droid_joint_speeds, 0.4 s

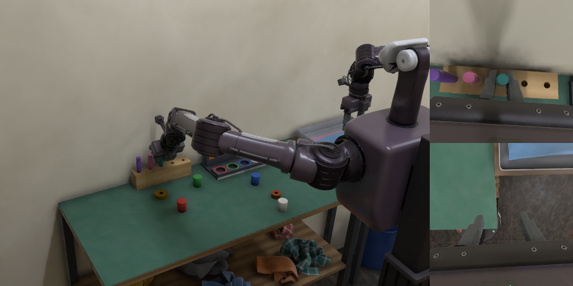R joints 135 45 -128 107 -78 27 137, 469 -249 192, 0 0 -100, 12 -99 0, 60. L joints 103 51 -123 69 -38 1 116, 710 413 84, 58 3 -82, 5 -100 0, 16. Torso joints 663. Base. Camera -765 1017 1038, 76 -43 -49, -47 -88 4

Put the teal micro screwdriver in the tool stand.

[0.00, 0.00, 0.00, 0.00, 0.00, 0.00, 0.00, 0.46, 0.10, 0.02, 0.04, 0.03, -0.12, 0.01, -0.01, 1.00, 0.000, 0.000, 0.000, 0.000]
